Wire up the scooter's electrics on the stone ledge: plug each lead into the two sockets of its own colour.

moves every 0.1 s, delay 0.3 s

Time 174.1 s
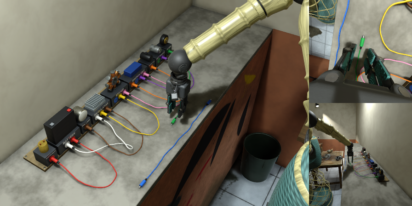C542 R528748512500600501414500551033e629628530

R500500500
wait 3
R499507496500496500487
R499514494500493500500
R499517495500494500500
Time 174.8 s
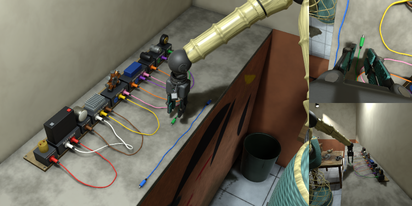C542 R527748512500600500414500551033e629628530

R499515498500497500500
R500511499
R500508499
R500504499
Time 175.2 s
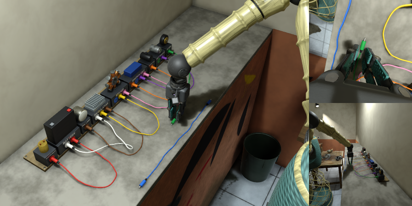C542 R527753511500600500411500545020e626629531

hold
R500502499500500500480
hold
hold
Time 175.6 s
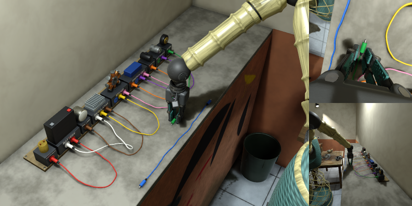C542 R527756511500600500410500544020e624630532

R499502500
hold
hold
R499492500e506500500
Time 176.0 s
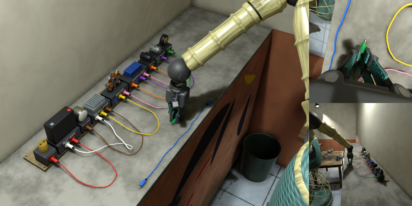C542 R527756510500600500410500544010e624630532

R499481503500502500500e512497499
R500472516500510500500e517494497
R501471531500520500500e519493497
R501478545500528500500e515495497
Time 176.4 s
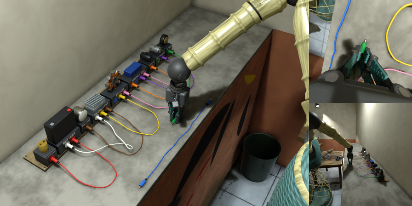C542 R527755511500600500410500544009e625630532

R500486555500534500500e509496497
R500492558500536500500e503497497
R500492558501537500500e499496497
R500494558501537500500e494497497
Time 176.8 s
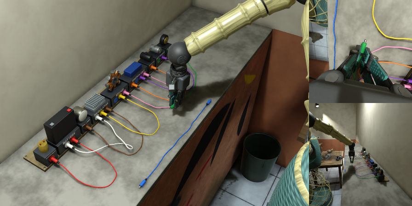C542 R528743526500600499430500571009e634628531

R500498557501536500500e490499498
R500501558501536500500e486501500
R500502558501536500500e483502501
R500503558501536500500e481504502
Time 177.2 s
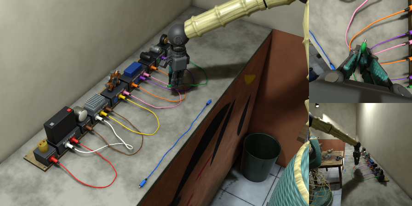C542 R528741548499600499471501596009e633627530

R499504556501535500500e479507503
R497508547501529500500
R495513535501520500500
R493516520501511500500
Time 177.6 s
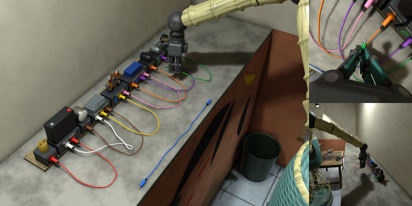C542 R528742574499600499525501597009e627629531

R492515509
R493509503
R494503501
hold
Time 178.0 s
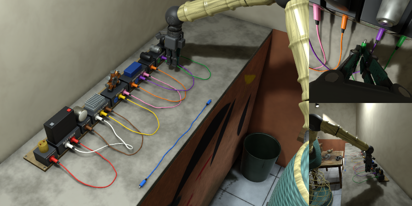C542 R526748591500600500555500583009e616635534

R499499500
hold
hold
hold
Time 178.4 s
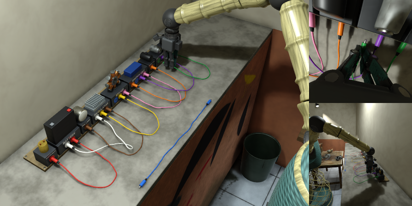C542 R524749592500600500555500583009e615636534

R496499501
R492499504
R491500505
R492500504
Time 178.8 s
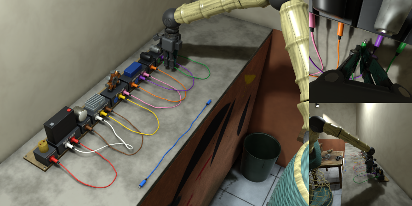C542 R524749592500600500555500583009e615636534

R493499504
R493499504
R491499504
R490499505501500501500e496506502
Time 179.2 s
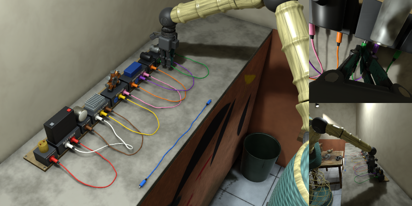C542 R521749595500600500555500583009e611638535

R488499506
R488499507
R489499506
hold
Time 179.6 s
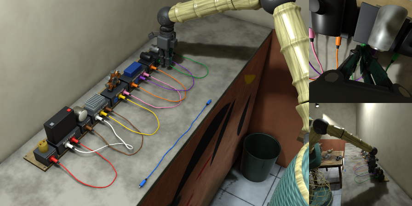C542 R519749596501600500555500583009e609640535

hold
R496500502
R500500499502500502511
R501500499
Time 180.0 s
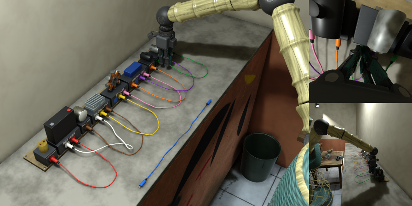C542 R519749596501600499555500583009e608641536

hold
R502498499
R503497499
R504489498
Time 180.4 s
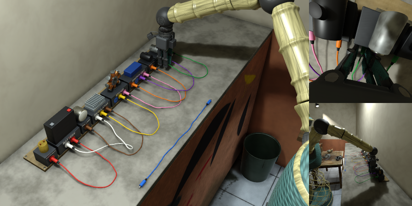C542 R518750596500600500555500584021e608639535

R507481493500501500512
R517479480500508500500
R526483466500517500500e525469482
R530491455500526500500e523463475
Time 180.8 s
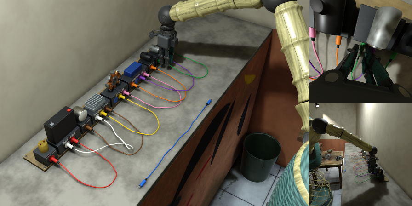C542 R520747596500600501555500583021e611638535

R530498450500533500500e513460468
R530502448499537499500
R529502448499537499500
R530502447499538500500
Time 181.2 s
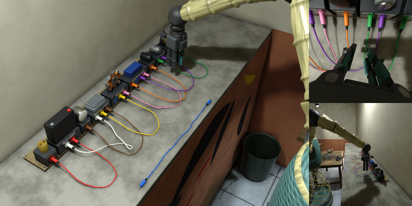C542 R531741580499600501577500563033e620626527

R531502448499537500500e496466454
R530502448499537499500e494470453
R529503449499537499500
R527505451499534500500
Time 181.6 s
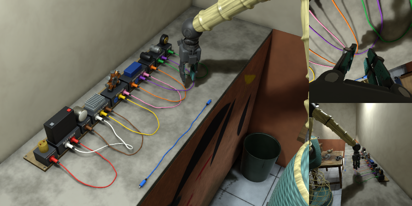C542 R543742558499600501599501513033e620608508

R525506455499529500500
R519507467499520499500
R512509479499511499500
R506509489
